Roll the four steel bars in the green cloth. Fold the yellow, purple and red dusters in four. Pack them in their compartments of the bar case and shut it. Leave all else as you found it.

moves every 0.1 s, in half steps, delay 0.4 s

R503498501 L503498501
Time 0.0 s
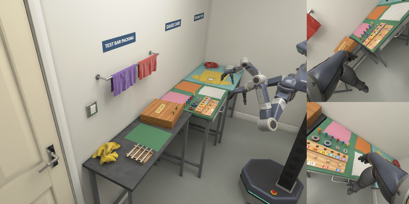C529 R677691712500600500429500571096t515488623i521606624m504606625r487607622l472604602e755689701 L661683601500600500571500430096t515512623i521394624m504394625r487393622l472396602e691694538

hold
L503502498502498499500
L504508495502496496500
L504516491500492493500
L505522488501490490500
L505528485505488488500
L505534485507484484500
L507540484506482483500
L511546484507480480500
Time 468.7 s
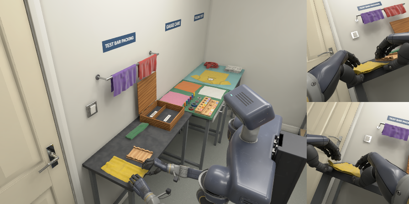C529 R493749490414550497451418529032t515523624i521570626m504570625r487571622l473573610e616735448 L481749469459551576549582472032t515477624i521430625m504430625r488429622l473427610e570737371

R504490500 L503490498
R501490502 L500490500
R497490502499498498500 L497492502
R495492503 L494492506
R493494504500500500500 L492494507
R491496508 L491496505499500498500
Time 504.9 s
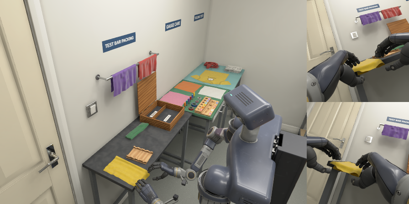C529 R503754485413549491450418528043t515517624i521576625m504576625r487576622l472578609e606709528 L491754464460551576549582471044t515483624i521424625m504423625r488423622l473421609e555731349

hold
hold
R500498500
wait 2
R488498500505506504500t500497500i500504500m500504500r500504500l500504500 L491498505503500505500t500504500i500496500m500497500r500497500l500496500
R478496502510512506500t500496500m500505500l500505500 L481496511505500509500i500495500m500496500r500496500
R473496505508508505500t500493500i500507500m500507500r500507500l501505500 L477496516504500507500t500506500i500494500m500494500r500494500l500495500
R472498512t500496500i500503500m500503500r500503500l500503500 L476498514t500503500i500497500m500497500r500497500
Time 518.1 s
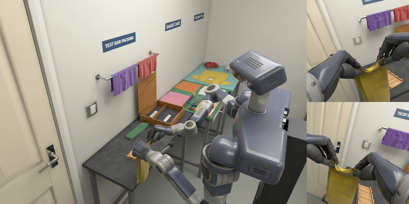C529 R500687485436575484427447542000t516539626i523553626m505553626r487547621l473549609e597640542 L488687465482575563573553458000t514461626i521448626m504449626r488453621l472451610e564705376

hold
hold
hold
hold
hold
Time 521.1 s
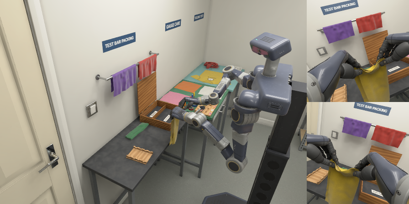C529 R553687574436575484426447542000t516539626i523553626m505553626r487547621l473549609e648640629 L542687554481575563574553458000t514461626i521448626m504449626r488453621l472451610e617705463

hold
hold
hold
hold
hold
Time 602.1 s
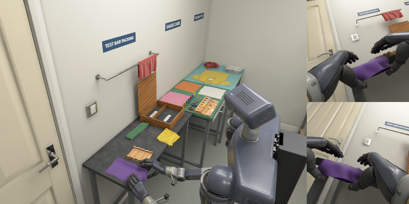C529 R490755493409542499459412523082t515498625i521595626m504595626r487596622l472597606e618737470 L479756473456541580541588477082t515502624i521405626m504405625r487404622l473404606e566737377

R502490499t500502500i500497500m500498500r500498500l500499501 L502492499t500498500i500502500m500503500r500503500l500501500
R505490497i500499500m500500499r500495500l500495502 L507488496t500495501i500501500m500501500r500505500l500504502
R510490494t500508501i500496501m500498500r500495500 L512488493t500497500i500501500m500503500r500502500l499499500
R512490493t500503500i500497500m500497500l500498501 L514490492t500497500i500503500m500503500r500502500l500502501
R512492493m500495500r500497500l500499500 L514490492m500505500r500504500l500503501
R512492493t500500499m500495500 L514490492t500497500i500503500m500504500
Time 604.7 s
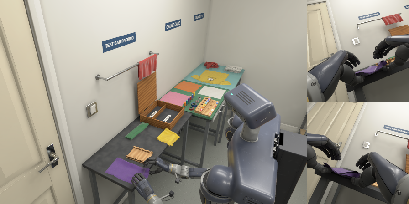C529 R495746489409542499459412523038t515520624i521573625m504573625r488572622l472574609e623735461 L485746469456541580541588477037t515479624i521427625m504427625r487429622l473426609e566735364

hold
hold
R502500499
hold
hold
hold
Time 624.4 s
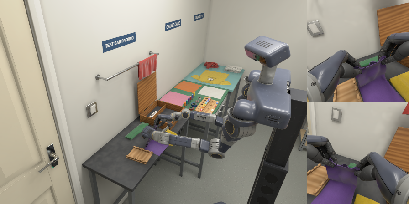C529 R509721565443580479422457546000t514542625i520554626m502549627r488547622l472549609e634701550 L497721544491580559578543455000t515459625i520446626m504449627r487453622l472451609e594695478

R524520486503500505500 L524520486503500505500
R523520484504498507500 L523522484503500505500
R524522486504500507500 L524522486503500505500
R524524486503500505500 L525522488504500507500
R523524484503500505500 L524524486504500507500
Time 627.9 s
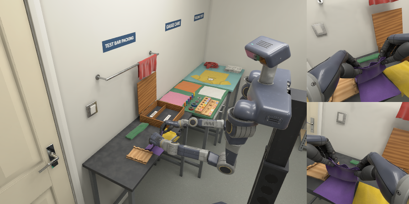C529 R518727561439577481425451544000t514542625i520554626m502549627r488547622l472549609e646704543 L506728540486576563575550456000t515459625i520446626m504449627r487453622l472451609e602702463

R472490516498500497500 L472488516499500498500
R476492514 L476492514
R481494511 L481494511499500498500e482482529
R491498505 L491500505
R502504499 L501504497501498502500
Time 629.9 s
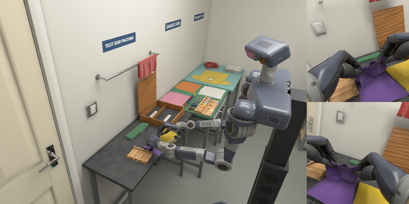C529 R516735562434574484428445542000t514542625i520554626m502549627r488547622l472549609e645702550 L504735541481574565572555458000t515459625i520446626m504449627r487453622l472451609e600701464

R515518489504500507500 L516516491504500507500
R514514492503498505500 L511514491506500506500
R510510494502498503500 L508510493503500505500
R507506496502500503500 L507506496
hold
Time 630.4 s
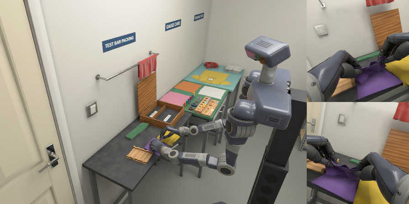C529 R521740560429569487432438540000t514542625i520554626m502549627r488547622l472549609e649701557 L509740539477570568568561460000t515459625i520446626m504449627r487453622l472451609e602703458

hold
hold
R504502495 L505500497501500502500
R508504493501500502500 L509504495502500503500
R512506493502500503500 L512506493504500502500
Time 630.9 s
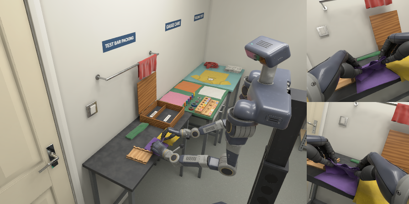C529 R522742559427567488434435539000t514542625i520554626m502549627r488547622l472549609e650700559 L510742538474568569566564461000t515459625i520446626m504449627r487453622l472451609e604703457

R514508492502500503500 L514508492504500502500
R513510490502498503500 L514510492503500505500
R513512490505498504500 L514510492503500505500
R512510493505500504500 L515510494503500505500
R512512493503500505500 L512512493503500505500
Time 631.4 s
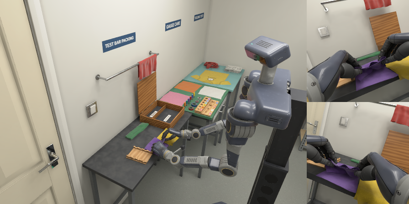C529 R524744558426566489435434538000t514542625i520554626m502549627r488547622l472549609e651700558 L512744536473566570565566463000t515459625i520446626m504449627r487453622l472451609e605703455

R510510494503500505500 L510510494503500505500
R509508495503500505500 L509508495503500505500
R507508496502500503500 L507506496
R505506497 L505506497501500502500
R503502498501500502500 L503502498501500502500
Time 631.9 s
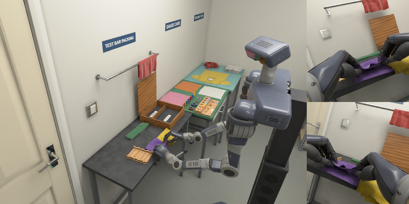C529 R527747556423564490438430536000t514542625i520554626m502549627r488547622l472549609e652700558 L514747535470563572562570465000t515459625i520446626m504449627r487453622l472451609e606703455

hold
hold
hold
Rt503520492i500487495m502493496r500501500l500501500 Lt502479491i500513495m500508495r500499500l500499500
Rt502510496i500493497m502499497r500505500l499505500 Lt501489495i501507497m500502497r500495500l499495500
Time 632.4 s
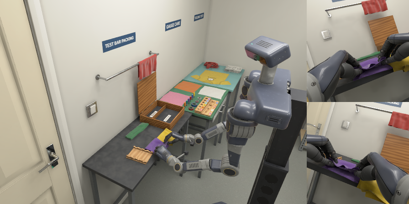C529 R528748556422562491440428535000t514542625i520554626m502549627r488547622l472549609e651700558 L515748535468561573560572466000t515459625i520446626m504449627r487453622l472451609e606703456

Rt501499499i500501499m501506499r500509500l499511501 Lt500500498i501499499m500496498r500491500l500491500
Rt500494500i500503499m501508499r500510500l500508500 Lt500504499i500496499m500494499r500490500l500491500
Rt501494500i500503499m501506499l500505500 Lt500505499i500496499m500494499r500494500
Rt501494500r500503500l501502499 Lt500505500l500497500
Rt500498500m500501500 Lt500502500i500499500m500499500
hold
Rt500498500i500503500m500502500r500503500l500504500 Lt500502500i500497500m500498500r500497500l500497500
R500496500m500502500 L498496501
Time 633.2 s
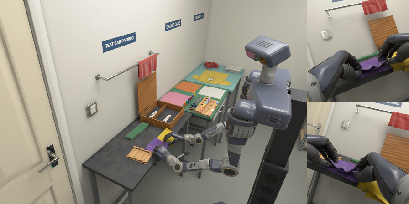C529 R528748556422562491440428535004t515538624i521556625m504557626r488557622l472558610e651700558 L515748535468561573560572466003t515462624i521444625m504443625r487443622l472442609e606703456

R498494501t500495500i500505500m500505500r500505500l500506500 L497494502t500505500i500495500m500495500r500494500l500494500
R497492502r500504500 L498494501l500496500
R496492500t500494500i500505500m500506500r500506500l500505500 L497494499t500506500i500494500m500494500r500494500l500494500
R497494499r500504500 L497494499
R498494501 L498492501
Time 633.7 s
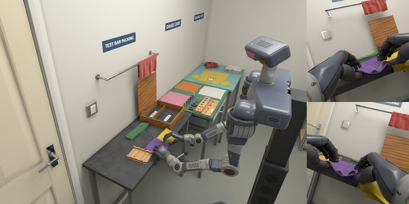C529 R527748556422562491440428535013t515533624i521561625m504561625r488561622l472564609e651700559 L515748535468561573560572466012t515467624i521439625m504440625r487439622l472437609e606703457

R497494502l500501500 L498492501
R498494501 L498494501
hold
R505498497 L503498498
R510498494 L510500494
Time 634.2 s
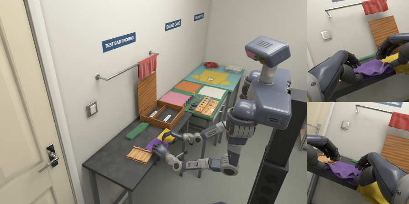C529 R526746556422562491440428535024t515527624i521566625m504566625r488567622l472568609e651700559 L514746535469561573560572466024t515472624i521433625m504434625r487433622l472431609e606703457

R514498492 L516500491
R519500489 L521498488
R522500487 L522498487
R524498486 L523498484
R523496484 L524496486e511502468
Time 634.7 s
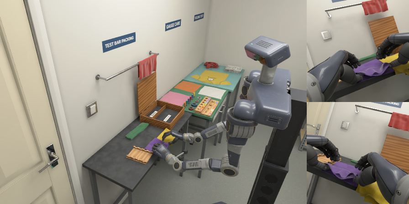C529 R527746556422562491440428535024t515527624i521566625m504567625r488567622l472569609e651700558 L515746535468561573560572466024t515473624i521433625m504434625r487433622l472431609e606703456

R523492484 L522488487e525498492
R522486487i500501500r500501500l500501500 L524484486m500499500r500499500e542490524
R519476493499500498500 L518480487499500498500e546486538
R516470500497500495500t500499500i500502500m500501500r500501500l500501500 L510472489497500495500t500501500i500499500l500499500e537486536
R513466502496500493500l500501500 L506468490496502493500e530488531
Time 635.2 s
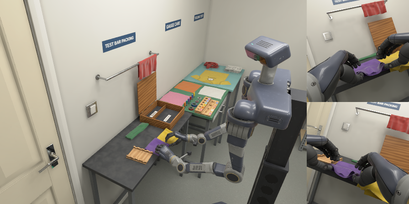C529 R533746553422562491440428535024t515527624i521566625m504567625r488567622l472569609e657701555 L520746532468561573560572466024t515473624i521433625m504434625r487433622l472431609e609704447

R512466500497500495500t500498500m500502500r500501500l500501500 L505468488497502495500t500502500m500499500r500499500l500498500e526488529
R512466500497500495500m500501500l500501500 L505468488497500495500e524488525
R510468501 L506470490497500495500e520490518
R506480499499500498500 L504482495e511494510
hold
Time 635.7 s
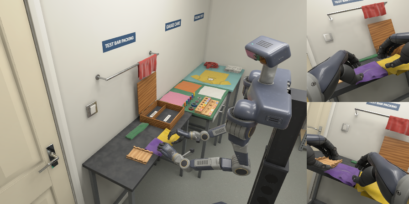C529 R537739552424564490437431536026t515526624i521568625m504567625r488568622l472570609e665700554 L524739529471563572562569464026t515473624i521433625m504433625r487432622l473430609e619701455

hold
L501498497
hold
R502498499
R501496502i500501500l500501500 L502496499
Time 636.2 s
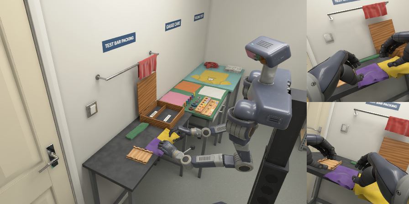C529 R539734552425566489436433537028t515525624i521568625m504568625r487569622l472570609e669700552 L524734527473565571564567463027t515475624i521432625m504432625r487431622l473429609e624698459

R496486509503498501500 L499482498e505494513
R491474519506496503500m500501500r500501500 L497466495500498500500i500499500m500499500r500499500e511488526
R485462530509496504500 L494450494497498499500e514484536
R483452533511498503500t500499500i500501500m500501500r500501500l500501500 L494438494t500501500i500498500l500499500e512480544
R478440538513498502500 L492428491498498501500e510476552
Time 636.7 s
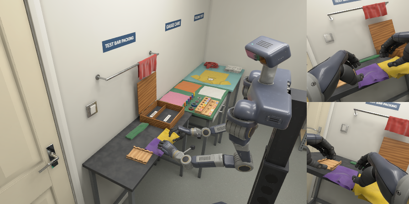C529 R538733553425566489436433537028t515525624i521568625m504568625r487569622l472571609e669700552 L524733527473566570564567462027t515475624i521432625m504432625r487431622l473429609e624698459

R478434541515498503500t500498500m500501500r500501500 L489422490498498501500m500499500r500499500l500499500e505472560
R480432537515498503500 L487418489497498499500e497468562
R482432536514498504500i500501500m500501500r500501500l500501500 L487418489497498499500t500501500l500499500e492474549
R483430533514500504500 L486420488497498499500e488486530
R483426531514500504500m500501500r500501500l500501500 L484422489498498501500t500502500i500499500m500499500r500499500l500499500e481494523
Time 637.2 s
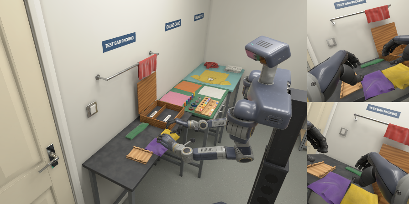C529 R533721562424565493436428528030t515525624i521570625m504569625r487570622l472572609e666699556 L522718526472567569565566462029t515475624i521430625m504431625r487430622l473428609e627693470

R485424530513500506500 L483420487498498501500
R487424529513502506500t500499500i500501500m500501500r500501500l500501500 L484420489l500499500
R489424525512502505500 L484422489497498499500
R491426524510502506500t500498500i500501500m500501500r500501500l500502500 L481424488i500499500m500499500r500499500l500499500
R493424523510504506500 L481422488498496504500e461480539
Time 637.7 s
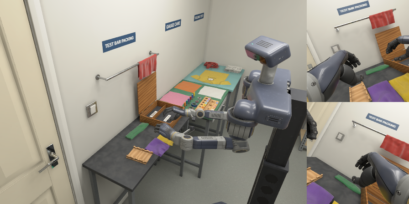C529 R528702572423563501438424518032t515523624i521571625m504571626r487571622l472573609e661699560 L518696523471569566566565462032t515477624i521430625m504430625r487429622l473427609e625688481

R496422521510504506500i500501500m500501500r500501500 L481422488496494505500t500502500i500499500m500499500l500499500e463472543
R499422519509504507500 L481422488496494505500e458470543
R502422520509506507500t501499500i500501500m500501500r500501500 L479424487496494505500i500499500m500499500r501499500l500499500e453468542
R505422520509506507500 L479424487496494505500e452464540
R507420519506508506500t500499500i500501500m500501500r500501500l501501500 L476424486496494505500i500498500m500499500r500498500l500498500e452460540
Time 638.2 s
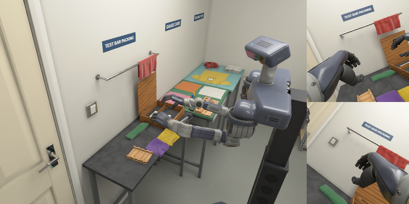C529 R524681580420560509441420511035t514522624i521572625m504572626r487572622l472575609e654698564 L512675520468571563566564461034t515477624i521429625m504428625r487428622l473426609e615685490

R511420519504508507500t500499500 L474424487496492505500e448454538
R515420517505508509500t500499500i500501500m500501500r500501500l500502500 L473426486496492505500t500501500m500499500e448452533
R520422518502510508500t500499500l500501500 L473426486496494505500e447450529
R525426518500510507500t500499500i500501500m500501500r500501500l500501500 L470424485496494505500t500502500i500499500m500498500r500499500l500499500e445448525
R530428519500510507500t500499500 L468424484494494506500e445448521
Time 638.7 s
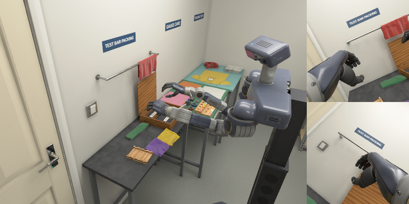C529 R525660586418554517446416509037t515521624i521573625m504573626r487574622l472575609e647696568 L506654517462572558566565463037t515479624i521427625m504427625r488426622l473424609e602675501

R533430520498512508500t500499500i500501500m500501500r500501500l500501500 L469428486494494506500e449448516
R535440521495514508500t500499500 L471434487496494505500e459454513
R537450520492512507500t500499500 L476442486498494504500e462458506
R533462513491510505500 L480452489498496504500e470468504
R527476510493508504500 L486464492498496504500
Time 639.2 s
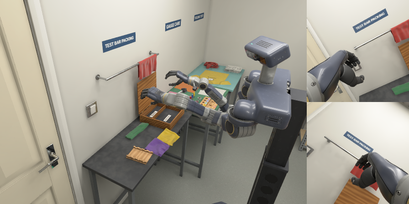C529 R532638593416548526454412514040t515519624i521574625m504575626r487575622l473577609e641692573 L496632513455574550566566463040t514481624i521425625m504425625r487425622l473423609e585658509

R514488504 L492482495
R504496500
hold
hold
hold
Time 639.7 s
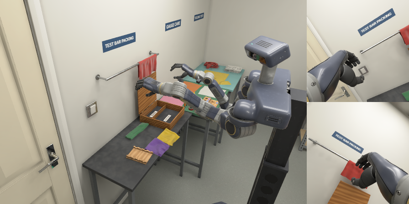C529 R539629598416546530459412523041t515519624i521575625m504575626r487575622l473577609e639691574 L491622511451574546565566464041t514481624i521425625m504425625r487425622l473423609e578651510

hold
L501498495
R501498495
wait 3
B501497500
B505490500
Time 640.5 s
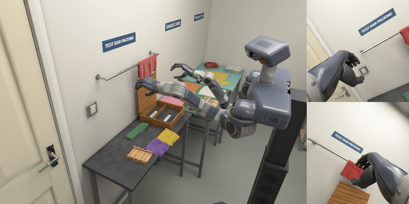C529 R539629598417546530459412523041t515519624i521575625m504575626r487575622l473577609e639691574 L491621511451573547565567464041t514481624i521425625m504425625r487425622l473423609e578651510

L502500499 B509479499
B514469499
B518460498
B521453498
B523447498
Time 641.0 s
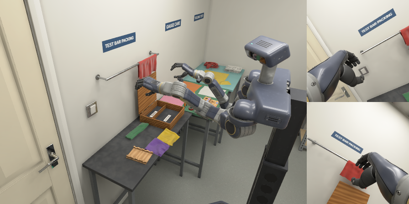C529 R539628599417546530459411522041t515519624i521575625m504575626r487575622l473577609e639691576 L491621512451573547565567464041t514481624i521425625m504425625r487425622l473423609e578651512

B526443498
B527441498
B527441498
B526442497
B524444497
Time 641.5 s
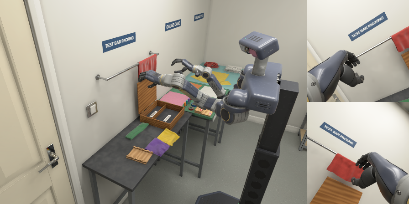C529 R543629632417546531459411523041t515519624i521575625m504575626r487575622l473577609e643691608 L494622545451573547565567463041t514481624i521425625m504425625r487425622l473423609e581651544

B522449498
R503496494500500500500 B520456499
R499496491 B516464499
B512473499
B508484499
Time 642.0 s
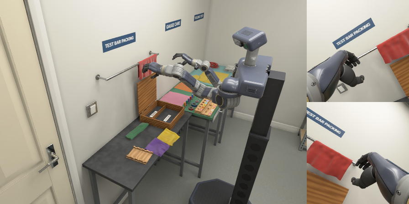C529 R547629664417546531460412523041t515519624i521575625m504575626r487575622l473577609e647691635 L497622578452574547565567463041t514481624i521425625m504425625r487425622l473423609e584651572

B503494500
hold
hold
hold
hold
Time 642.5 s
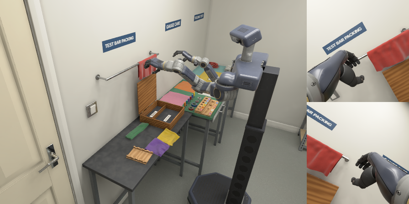C529 R549629681417546531460412524041t515519624i521575625m504575626r487575622l473577609e649691655 L499622596452574547565567463041t514481624i521425625m504425625r487425622l473423609e586650592

hold
hold
hold
hold
hold
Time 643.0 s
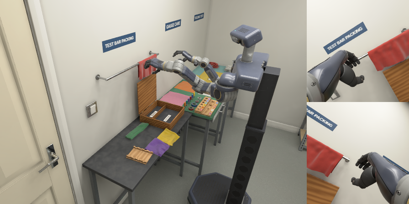C529 R549629680417546532460412524041t515519624i521575625m504575626r487575622l473577609e649691655 L499622594452573548565567463041t514481624i521425625m504425625r487425622l473423609e586651592

hold
Le478530483
Le457558463
Le449566453
Le449558449
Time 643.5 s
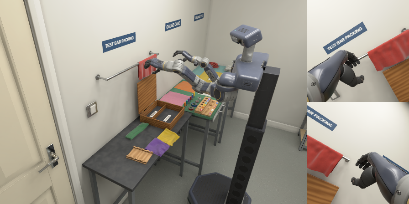C529 R549629680417546532460412524041t515519624i521575625m504575626r487575622l473577609e649691655 L499622594452573548565567463041t514481624i521425625m504425625r487425622l473423609e586651592

Le451552445
Le452546442
Le453540440
Le454534437
L501498497e457528435
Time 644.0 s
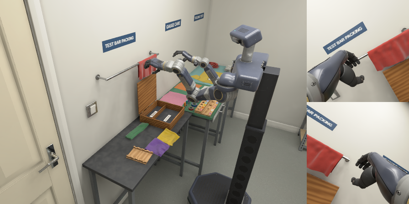C529 R549629680417546531460412524041t515519624i521575625m504575626r487575622l473577609e649691655 L499622594452574547565566463041t514481624i521425625m504425625r487425622l473423609e574666580

Le464520442
hold
L503498498
hold
hold
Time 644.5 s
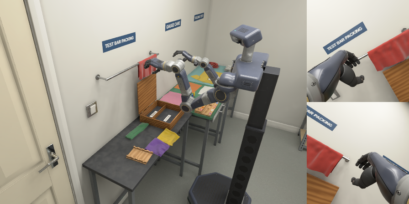C529 R549629680417546531460412524041t515519624i521575625m504575626r487575622l473577609e649691655 L499622594452574547565566463041t514481624i521425625m504425625r487425622l473423609e564673566

hold
R490484487 L496488514499500498500
R476468475499500498500 L492474530498500497500
R462460467498500497500 L487464545494500494500
R454456465498500497500 L484462556493500492500
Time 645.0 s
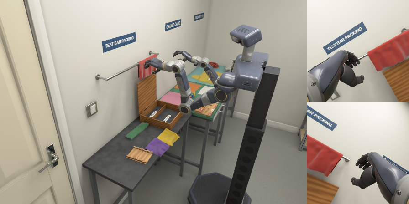C529 R549629680417546532460412524041t515519624i521575625m504575626r487575622l473577609e649691655 L499622594452574547565567463041t514481624i521425625m504425625r487425622l473423609e562675563

R448456463497500495500 L483462561495498491500
R445460462497500495500 L482466560495498491500
R444466468497500495500 L480472556492500491500
R445474474498500497500 L479478552492500491500
R449482484498500497500 L480484544494498490500
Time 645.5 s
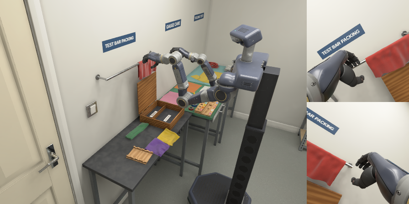C529 R540620673418549531457413525041t515519624i521575625m504575626r487575622l473577609e638684660 L496614606456578544568561460041t514481624i521425625m504425625r487425622l473423609e558665568

R451488492499500494500e464464505 L478490538495498491500
R454492501497500495500e471466506 L477494532493500492500
R457498509498500497500 L476498526493500492500
R462506515499500498500 L475510517497498495500
R467514515 L481526511
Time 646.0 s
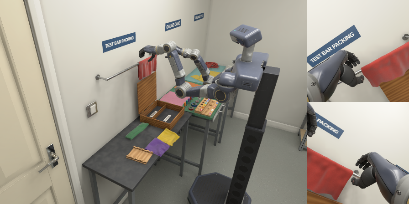C529 R525614667421554529453416527041t515519624i521575625m504575626r487575622l473577609e621673662 L490609620464585538575551457041t514481624i521425625m504425625r487425622l473423609e555650574

R473520513500500500500 L487534505500500500500
R481520511 L490530503
R491512505 L496516500
hold
hold
